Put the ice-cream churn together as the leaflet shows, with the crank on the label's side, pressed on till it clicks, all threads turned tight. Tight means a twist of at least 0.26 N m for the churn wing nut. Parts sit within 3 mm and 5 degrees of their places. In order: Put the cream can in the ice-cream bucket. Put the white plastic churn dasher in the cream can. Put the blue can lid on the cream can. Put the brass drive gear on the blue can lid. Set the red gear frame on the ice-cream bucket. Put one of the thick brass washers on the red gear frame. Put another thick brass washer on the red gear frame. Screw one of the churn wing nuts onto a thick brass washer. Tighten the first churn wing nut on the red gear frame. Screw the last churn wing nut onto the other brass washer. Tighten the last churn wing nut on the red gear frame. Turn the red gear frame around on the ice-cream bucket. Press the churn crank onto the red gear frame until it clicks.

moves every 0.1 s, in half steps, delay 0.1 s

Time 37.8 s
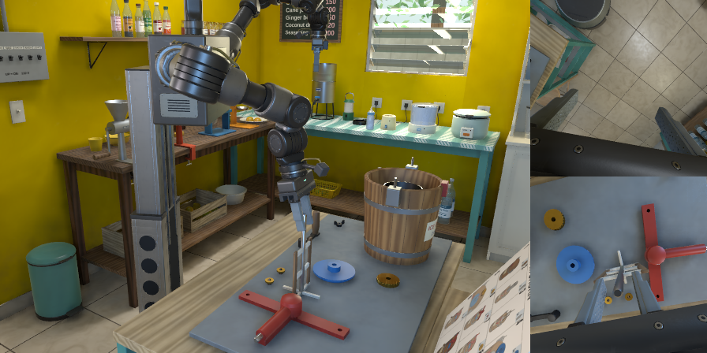C518 R529610499522597487452500412036e470517474 L559531734500600500513500599110e498453749

hold
hold
hold
R501494502
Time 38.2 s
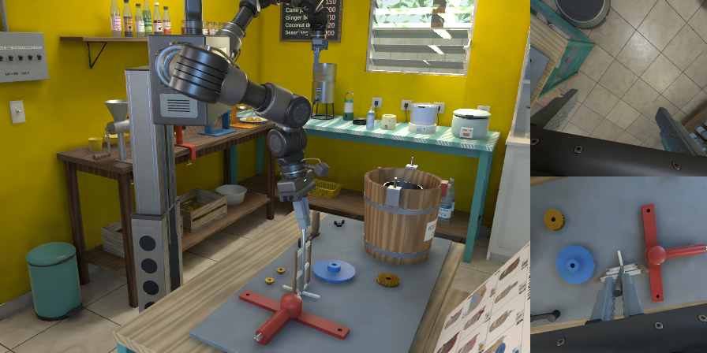C518 R529610499522597487452500412011e470517474 L559531734500600500513500599110e498453749

R503472505
R509446514
R523426531
R534416548e544450519
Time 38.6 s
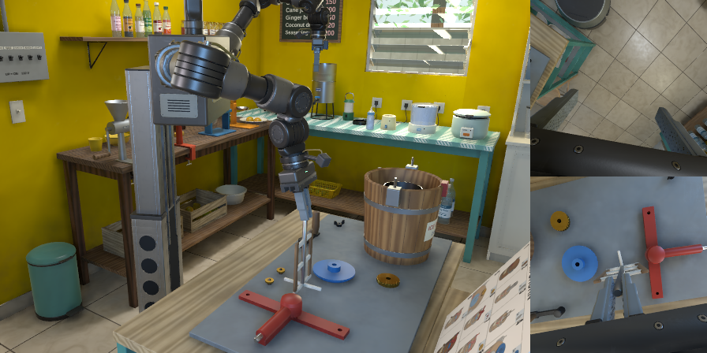C518 R530603501522597488452500413011e471515474 L559531734500600500513500599110e498453749

R544410561e560440529
R548412564e561426535
R549412566500498500500e562414546
R545414563e552412550
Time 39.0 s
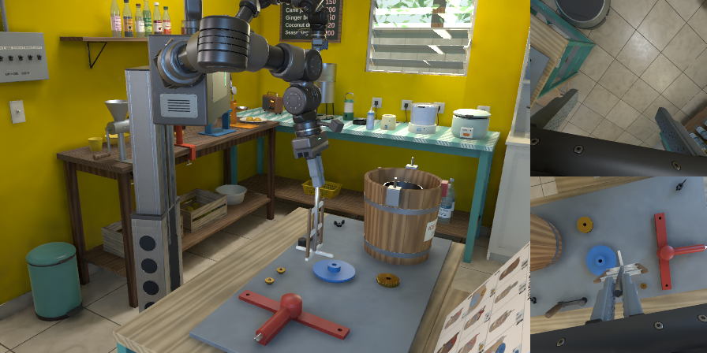C518 R539585513522597488452500412011e482503480 L559531734500600500513500599110e498453749

R545414563e547410557
R545416563e542414562
R549416563e541426565
R555418565e539430570
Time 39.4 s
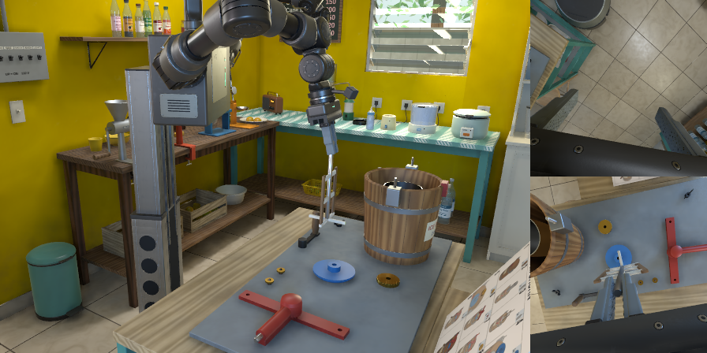C518 R550565528522597488452500412011e495481495 L559531734500600500513500599110e498453749

R564426565e539432579
R572434563e542444580
R580446562e547464582
R587456558e553478585
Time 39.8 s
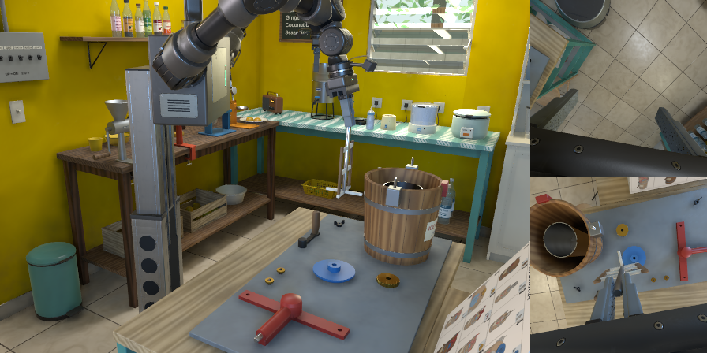C518 R562553540521597488452500412011e501471507 L559531734500600500513500599110e498453749

R594470555
R600478552
R603490549
R605496545
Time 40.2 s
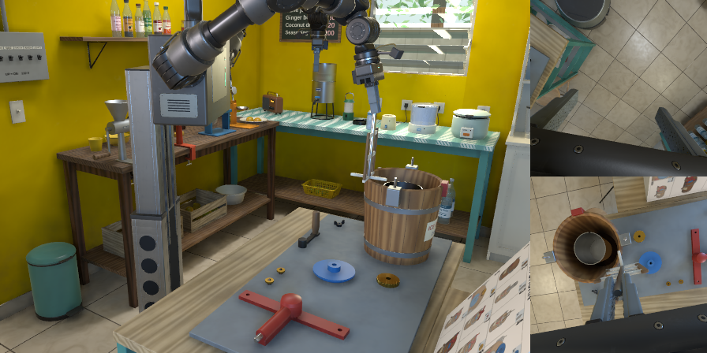C518 R582547551521597488452500412011e513469526 L559531734500600500513500599110e498453749

R601500541
R592500536
R578504530
R559510523
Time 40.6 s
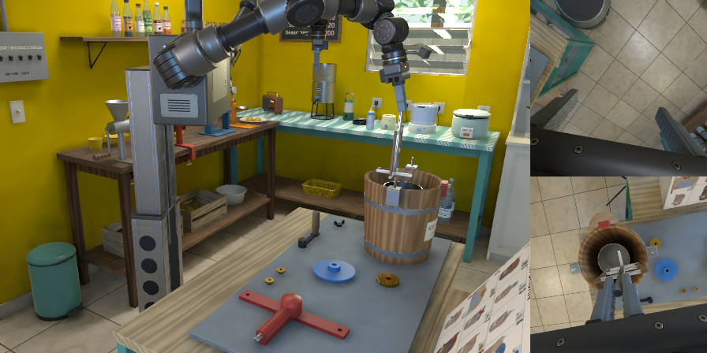C518 R603547560521597488452500412011e526476550 L560532734500600500513500599110e498453749

R535524512
R512536503
R500534496
R497524495
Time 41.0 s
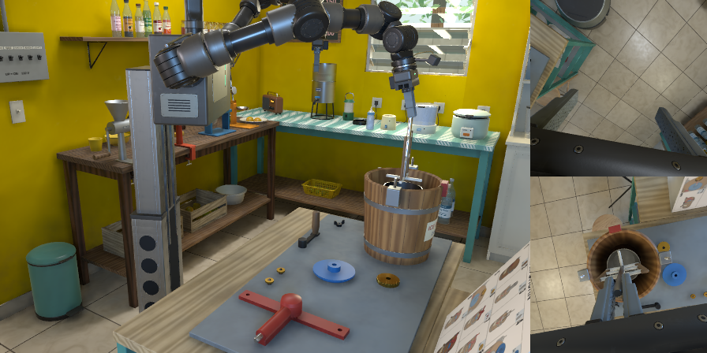C518 R609553563522597488452500412011e531485563 L560532734500600500513500599110e498453749

R496512497
hold
hold
hold
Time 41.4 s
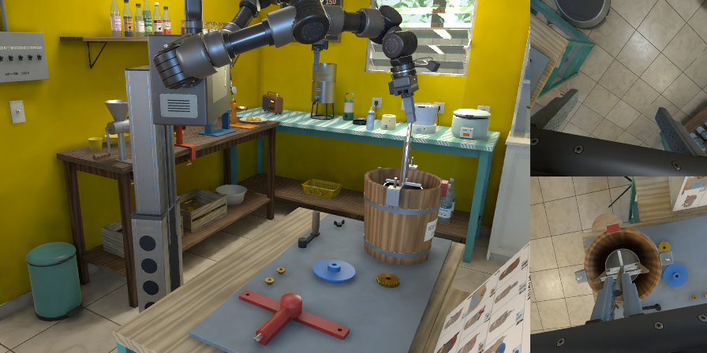C518 R609555562522597488452500412011e531487561 L559531734500600500513500599110e498453749

hold
hold
hold
R498498496
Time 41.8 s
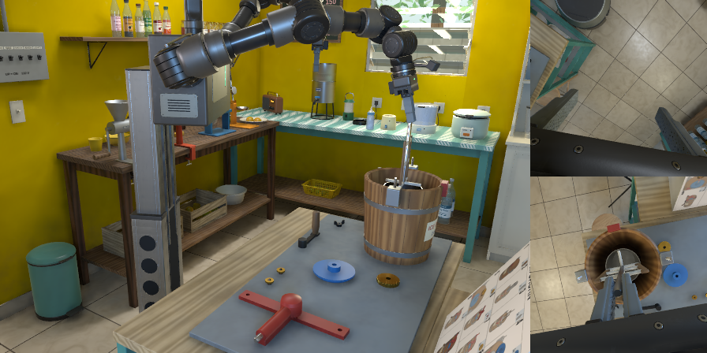C518 R609555562522597488452500412011e531487561 L559531734500600500513500599110e498453749

hold
R497498499
hold
hold
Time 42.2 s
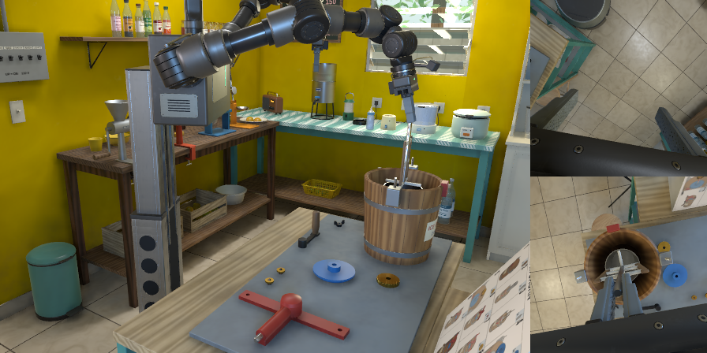C518 R609555562522597488452500412011e531486560 L559532734500600500513500599110e498453749

hold
R499502498
R499506498
R499508498
R500510500
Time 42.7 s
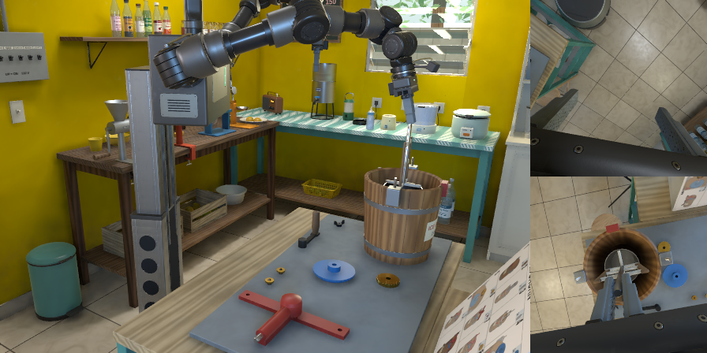C518 R609556562522597488452500412011e531487560 L559531734500600500513500599110e498453749

R500510500
R500510500
R498510501
R498508501
